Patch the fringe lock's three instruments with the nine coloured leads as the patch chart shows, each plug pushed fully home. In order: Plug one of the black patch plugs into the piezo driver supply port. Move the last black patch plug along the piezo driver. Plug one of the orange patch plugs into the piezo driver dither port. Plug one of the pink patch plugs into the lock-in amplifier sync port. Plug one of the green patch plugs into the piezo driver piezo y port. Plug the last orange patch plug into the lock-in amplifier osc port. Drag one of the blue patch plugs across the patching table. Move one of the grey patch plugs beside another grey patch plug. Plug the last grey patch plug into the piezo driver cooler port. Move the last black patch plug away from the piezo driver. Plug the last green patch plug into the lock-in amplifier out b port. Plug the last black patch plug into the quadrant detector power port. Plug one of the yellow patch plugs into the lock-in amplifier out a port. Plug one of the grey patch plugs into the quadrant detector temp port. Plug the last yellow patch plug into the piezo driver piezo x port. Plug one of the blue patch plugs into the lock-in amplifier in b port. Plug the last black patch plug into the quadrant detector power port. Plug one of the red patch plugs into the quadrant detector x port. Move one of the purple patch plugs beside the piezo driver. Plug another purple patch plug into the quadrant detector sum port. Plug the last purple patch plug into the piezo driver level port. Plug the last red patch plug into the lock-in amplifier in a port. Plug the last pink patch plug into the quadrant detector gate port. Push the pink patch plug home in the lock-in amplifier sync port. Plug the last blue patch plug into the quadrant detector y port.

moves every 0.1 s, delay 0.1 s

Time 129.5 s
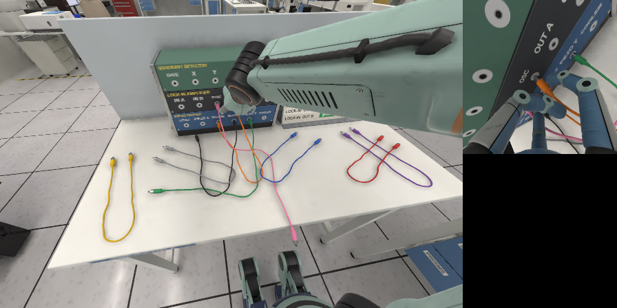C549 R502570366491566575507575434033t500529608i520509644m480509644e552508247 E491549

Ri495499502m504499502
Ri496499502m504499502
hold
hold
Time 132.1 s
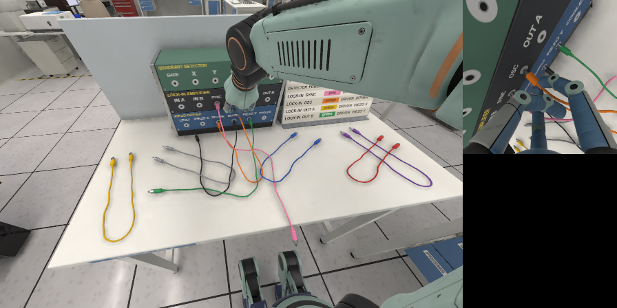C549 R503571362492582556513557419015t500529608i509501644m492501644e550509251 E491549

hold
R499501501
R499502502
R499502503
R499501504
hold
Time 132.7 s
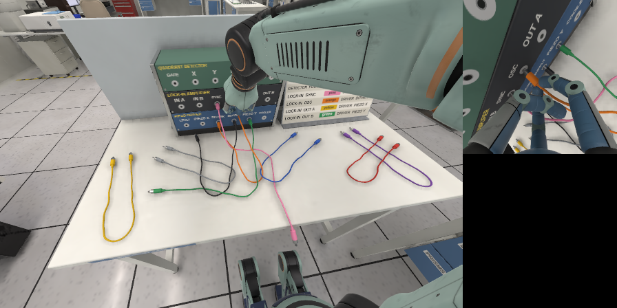C549 R503571362492582556513557419015t500529608i508503644m492502644e550509251 E491549

hold
hold
hold
R500501504
R500501505
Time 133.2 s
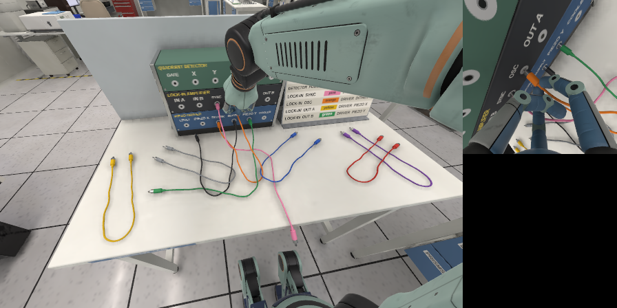C549 R503571362492582556513557419015t500529608i508503644m492502644e549509251 E491549

R500501507
R499501509
R498501510
R498501511
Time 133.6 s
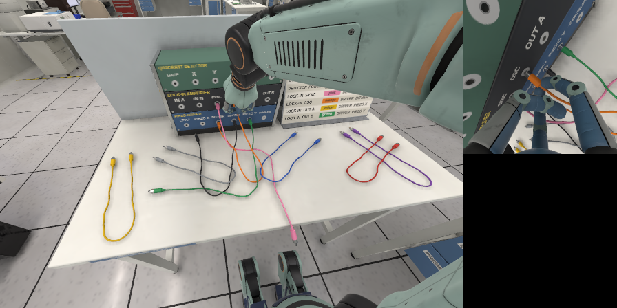C549 R503571364492583556513556418018t500529608i509507645m492506645e549509253 E491549

R499500511
R499500509
hold
R499502507
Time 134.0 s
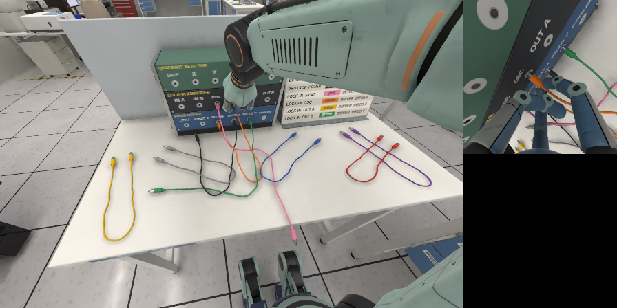C549 R502571365492583556513556418019t500529608i509508645m492508645e548510254 E491549

R500502503
R501503499
R500502499
R500501501i484495491m516494491
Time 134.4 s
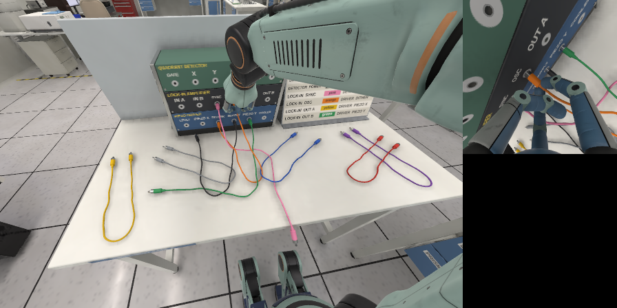C549 R503571364492583556513556419016t500529608i509504644m492504644e549509252 E491549

hold
hold
Ri508504499m492504499
hold
Ri508504499m492504499
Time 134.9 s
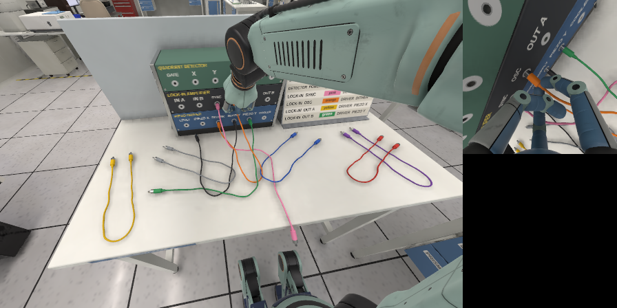C549 R503571364491582556513557419023t500529608i514507643m487506643e549509252 E491549

Ri508505500m491505500
Ri502502502m497503502
Ri499500503m500501503
Rm503500503
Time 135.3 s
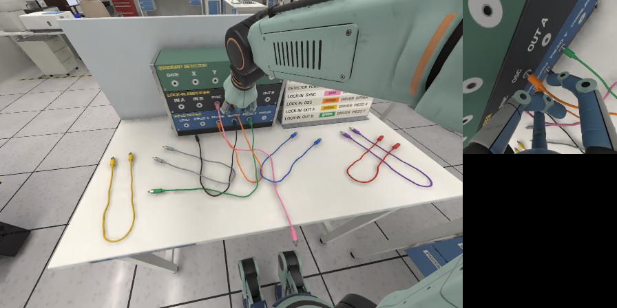C549 R503571364491582556513557419031t500529608i518510645m482510645e549509252 E491549

hold
hold
hold
R501489493
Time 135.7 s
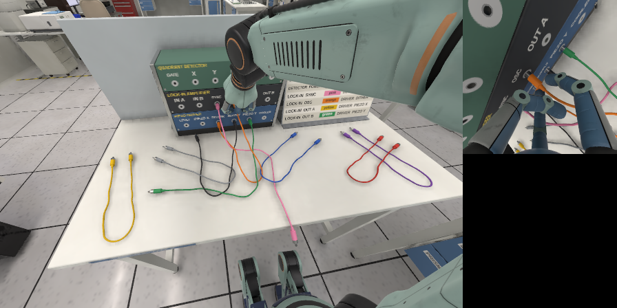C549 R503571364492582556513557419027t500529608i516509646m484509646e549509252 E491549

R503479484500501500500
R510475473500504501500
R520477469501509501500
R535489479502520500500
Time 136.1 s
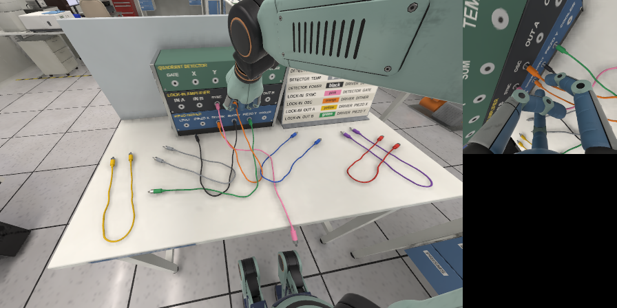C549 R508562354495582558507558419027t500529608i515508646m485509646e555507242 E491549

R548503494504531500500
R553515503506536500500
R552524506507536498500
R546534508506533496500
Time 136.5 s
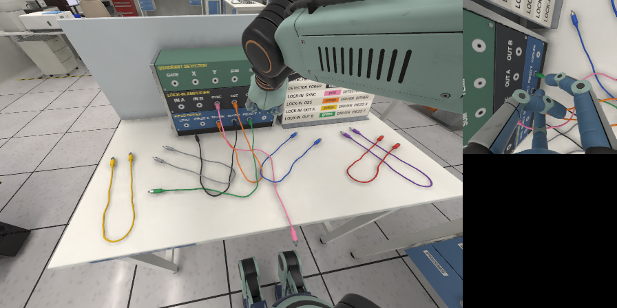C549 R530566353524577560469564430027t500529608i515508646m485509646e555507240 E491549

R538541510506528495500
R534546510506525494500
R529547508506521493500
R522540506505516494500
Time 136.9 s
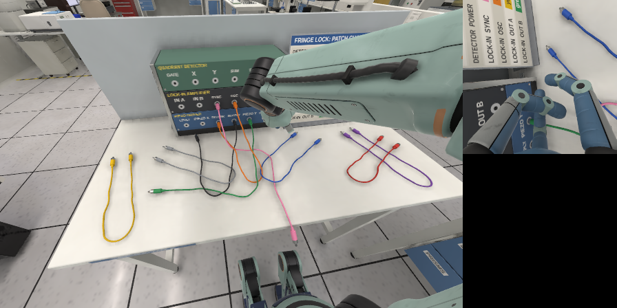C549 R546584357550569552452572450027t500529608i515508646m485509646e549509251 E491549

R515530504504511496500
R508517502
R503506501501502499500
hold
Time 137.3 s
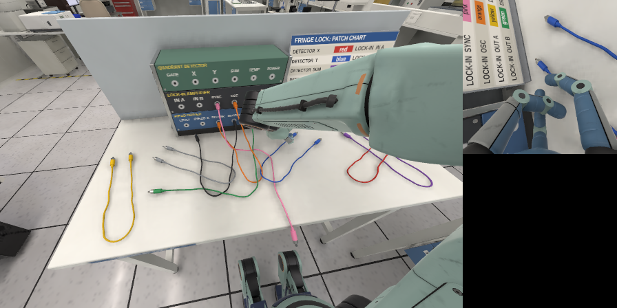C549 R550592358558565550451576458027t500529608i515508646m485509646e547511257 E491549

hold
R508505505
R516511510
R521515513
